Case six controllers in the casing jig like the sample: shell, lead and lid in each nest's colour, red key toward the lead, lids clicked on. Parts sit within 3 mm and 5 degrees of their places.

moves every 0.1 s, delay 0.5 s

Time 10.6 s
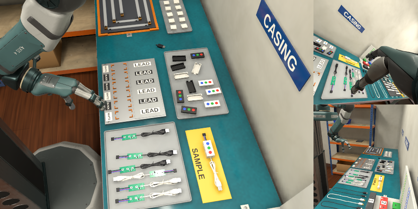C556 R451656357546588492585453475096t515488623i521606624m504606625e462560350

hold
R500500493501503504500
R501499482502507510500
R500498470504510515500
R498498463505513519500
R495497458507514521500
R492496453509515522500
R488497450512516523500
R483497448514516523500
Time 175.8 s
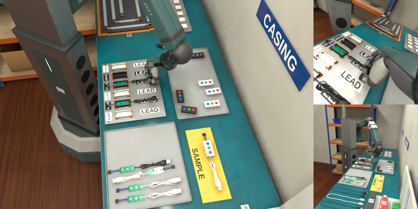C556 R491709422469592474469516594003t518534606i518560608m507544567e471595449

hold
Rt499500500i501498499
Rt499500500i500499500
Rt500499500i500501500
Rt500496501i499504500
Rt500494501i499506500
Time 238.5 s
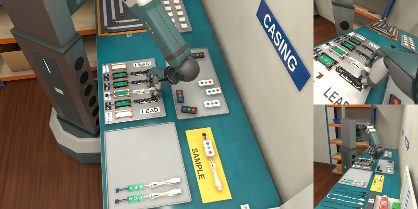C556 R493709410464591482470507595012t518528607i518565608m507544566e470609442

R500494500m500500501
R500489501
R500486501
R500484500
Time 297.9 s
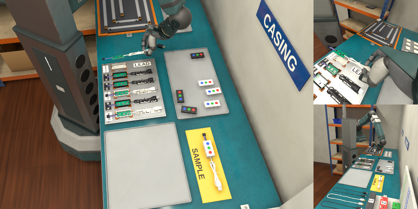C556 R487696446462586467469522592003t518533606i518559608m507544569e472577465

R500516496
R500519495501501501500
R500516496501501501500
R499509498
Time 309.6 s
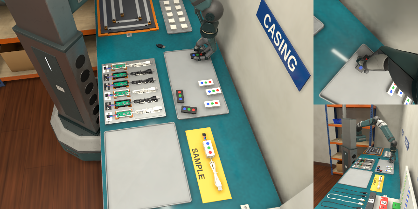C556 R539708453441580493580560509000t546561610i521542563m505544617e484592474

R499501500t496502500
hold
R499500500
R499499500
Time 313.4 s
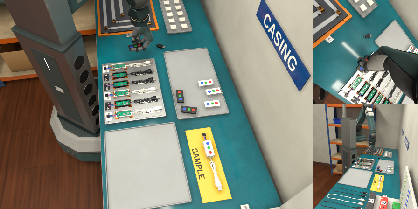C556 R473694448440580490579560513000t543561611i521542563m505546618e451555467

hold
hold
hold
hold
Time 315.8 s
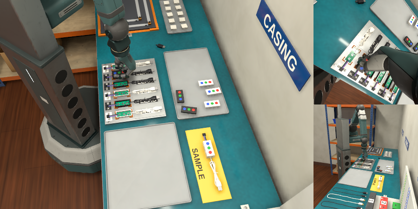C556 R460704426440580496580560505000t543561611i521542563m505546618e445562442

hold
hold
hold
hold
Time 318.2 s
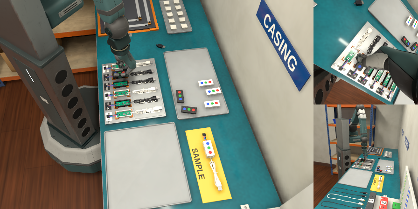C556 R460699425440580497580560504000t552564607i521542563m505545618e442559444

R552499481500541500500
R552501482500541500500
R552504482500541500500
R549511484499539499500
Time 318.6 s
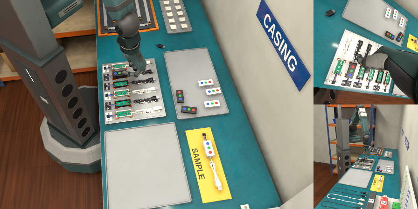C556 R476693420445580523574560469000t551564607i521542563m505545618e445560444

R544519486499536499500
R534521490499530500500
R523519493500523500500
R512512496499513499500
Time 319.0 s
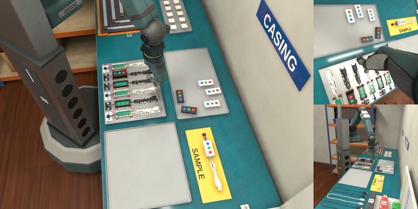C556 R500694414468579552541561432000t550564607i521542563m505545618e453570441

hold
hold
R499499501500500500500
R500500500
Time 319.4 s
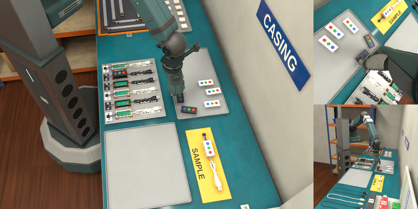C556 R516702409493579560507561421000t550564607i521542563m505545618e460583438

R500500500
Rt499500500m500501500
Rt503497501
hold
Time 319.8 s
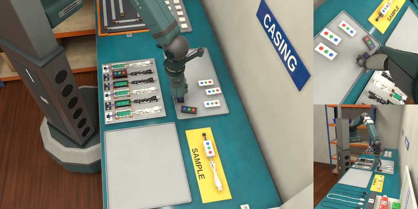C556 R517703409496580560505560420000t550564607i521542563m505545618e461583438

hold
hold
hold
hold
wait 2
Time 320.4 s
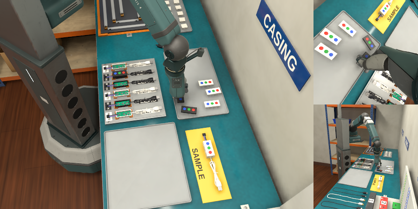C556 R517703409496580560505560420000t552561608i521542563m505546618e461583438

hold
R501502500500499500500
R502504501
R502507501500499500500
R501508500
R500507500
R501504500
R505501500
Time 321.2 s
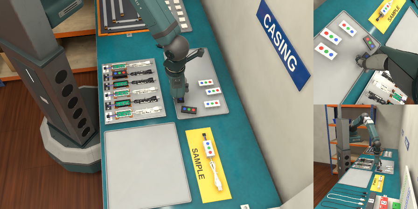C556 R517704409496580560505560420000t553561608i521542563m505546618e461584438

R510500501
R512500501
R511500501
R506499500m499500500
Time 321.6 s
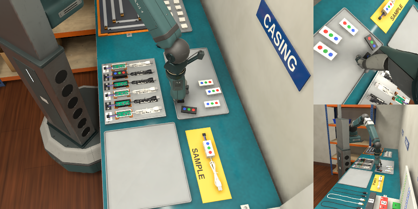C556 R518706409495580560506560420000t553561608i521542563m505546618e462586437

R501497500
R499493500
R499490499500501500500
R500492493500507500500m501500500
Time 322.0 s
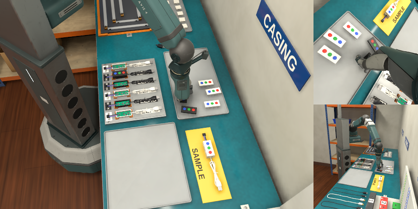C556 R522706410495580560506560420000t553561608i521542563m505546618e464589438

R501496488500512500500
R501499490500509500500
hold
hold
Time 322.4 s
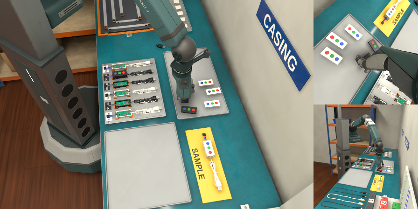C556 R523704409496580560506560420000t553561608i521542563m504546618e463587438

hold
hold
hold
hold
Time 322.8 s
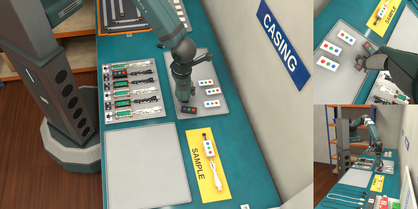C556 R523703406503580560496560420000t553561608i521542563m505546618e463588437

R500503503500503500500t501497501
R500506504500505500500
R500509503
R500512501
R500511500
R500508500t500499500
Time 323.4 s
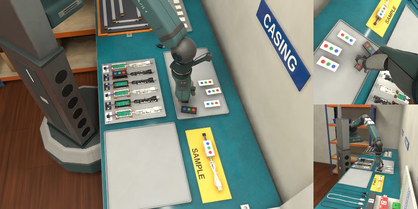C556 R523703406504580560495560420000t553560608i521542563m505546618e463588437

hold
R500502501
hold
hold
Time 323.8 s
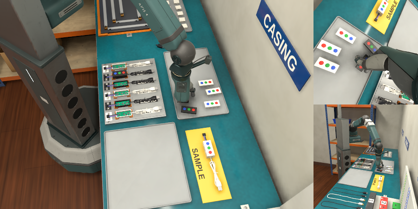C556 R523708407505580560493560421000t554558609i521542563m505546618e464590437

Rt494505500
hold
Rt494504500
Rt495502501m500501501
Rt495501501
Rt495500501
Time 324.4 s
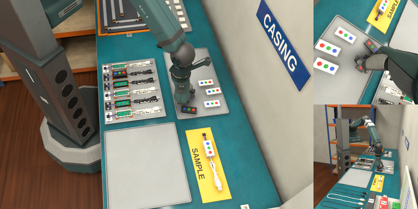C556 R523708407505580560493560420000t553558609i521542563m505544617e464591437

Rt495498502
Rt495497502
hold
Rt495499501
Rt495502500
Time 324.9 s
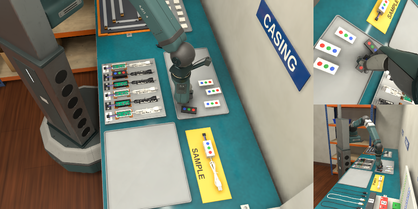C556 R524708407506580560493560420000t546562610i521542563m505544617e464591437

Rt495504499
R499501501t496505498
Rt497503499
R499500501
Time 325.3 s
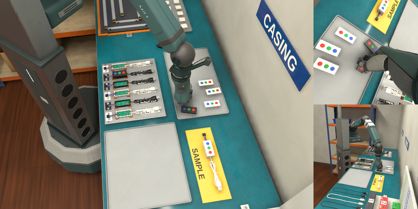C556 R524708407506580560493560420000t543559611i521542563m505544617e464591437

hold
R500499500
R500498500
R500498500
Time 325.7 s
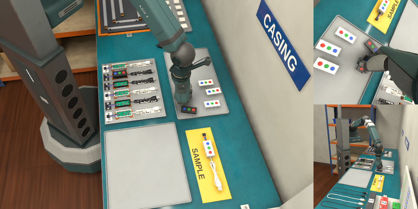C556 R523708407505580560493560420000t543561611i521542563m505544617e464591437

R500496500
R500493500
R499490500
R499489500
R500492500
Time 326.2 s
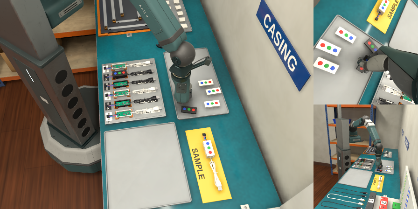C556 R523708407505580560493560420000t543561611i521542563m505545618e464590437

hold
hold
R490491503500508500500
R477481507500518500500t497502499
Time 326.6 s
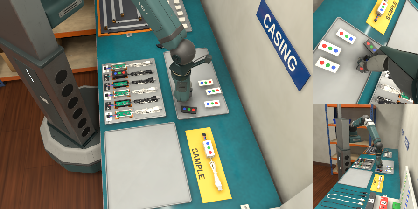C556 R523704407505580560493560420000t543561610i521542563m505545618e463588438

R463475511500527500500t497503499
R452477514500533500500m500501500
R445487516500536501500
R442495517501537501500
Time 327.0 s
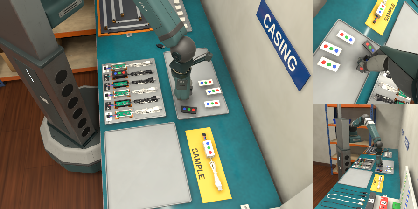C556 R523703407506580560492560421000t543561610i521542563m505545618e462585438

R441500516501537501500
R442502515500537500500
R445509515500536500500
R450515514501533501500
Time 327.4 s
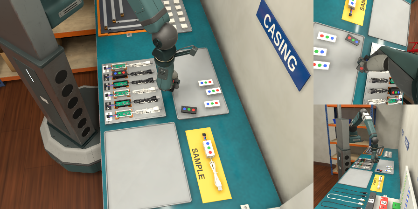C556 R504693412535580549455560434000t543562610i521542563m505547618e450566442

R460519510501528501500
R472519506500521500500
R486512503500511500500
hold
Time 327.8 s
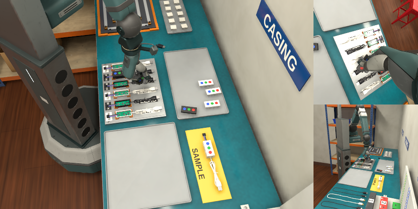C556 R479694418556580523427561468000t543562610i521542563m505547618e440557445

hold
hold
R500500500
hold
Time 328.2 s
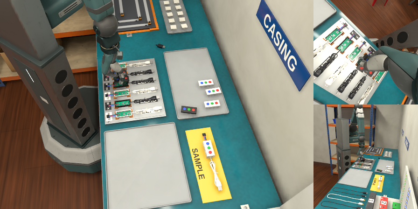C556 R467701420560580506421560492000t543562610i521542563m505547618e439558442

hold
R501504500
R503507500
R502507500
R501504500
R500503500
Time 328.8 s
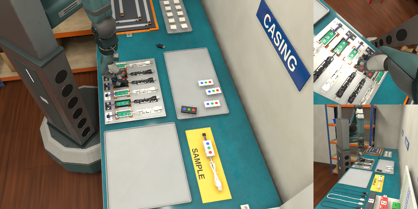C556 R467702420560580505421560493000t543562610i521542563m505547618e439558442

R500503500
hold
hold
R500501501
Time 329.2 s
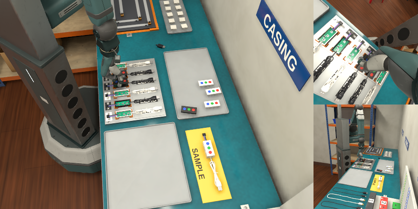C556 R468704420560580505421560493000t543562610i521542563m505547618e441560440

hold
hold
hold
hold
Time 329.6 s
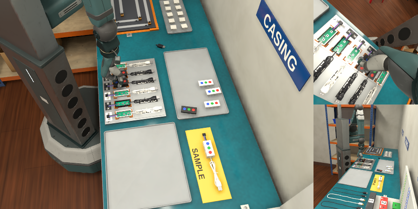C556 R468705420560580505421560493000t543562610i521542563m505546617e441561440

hold
Rt501502498
hold
hold
Rt501501499
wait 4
